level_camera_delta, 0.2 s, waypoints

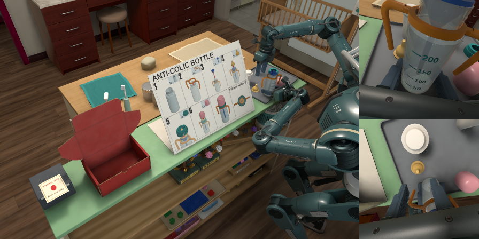R 412 807 1201, 0 100 0, 74 0 68, 40. L 466 901 1177, -48 38 79, 85 -1 53, 52. Base. Camera 928, 0 69 72, 100 0 0

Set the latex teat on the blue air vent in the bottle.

R496537501500500501507 L500501500500500500490 B500500500
